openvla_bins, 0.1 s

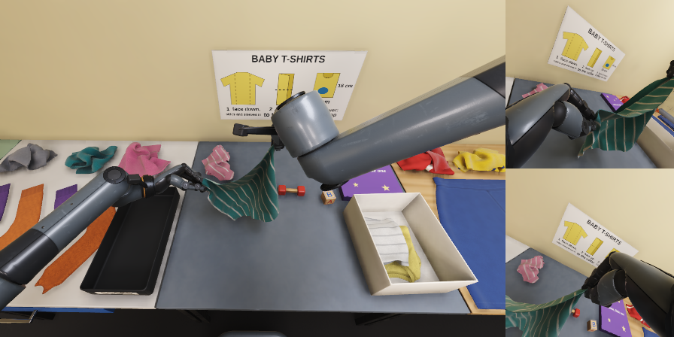R 59 -57 521, -6 50 86, 16 -85 51, 0, tips 14 44 122, 24 50 125, 6 53 127, -13 48 121. L -149 51 652, 90 41 17, -21 74 -64, 0, tips 15 -41 123, 24 -49 124, 6 -49 125, -13 -48 121. Base. Head 0 49. Camera 737, 0 -66 -75

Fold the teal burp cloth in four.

129 132 128 128 124 122 0 128 128 128 128 128 128 128 128 128 128 128 128 125 127 125 132 122 135 0 128 128 128 128 128 128 128 128 128 128 128 128 128 128 128 128 128
